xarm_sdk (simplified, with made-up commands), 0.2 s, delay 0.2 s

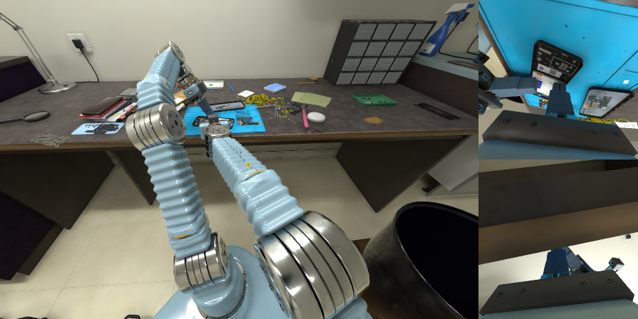R 375 501 25, 56 79 -26, -81 58 0, 0. L 405 550 32, 27 -42 -87, 72 69 -11, 0. Camera 32 57 347, 54 48 -69, 67 -75 0
right.set_servo_cartesian([374.5, 500.6, 24.7, 179.9, 75.1, -125.6])
right.set_gripper_position(0)
left.set_servo_cartesian([404.7, 549.7, 32.3, -172.9, 29.3, 137.3])
left.set_gripper_position(3)

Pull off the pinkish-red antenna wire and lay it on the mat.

right.set_servo_cartesian([375.0, 500.1, 15.2, 180.4, 73.9, -125.2])
left.set_servo_cartesian([405.4, 550.3, 41.3, -172.8, 29.3, 137.2])
left.set_gripper_position(4)
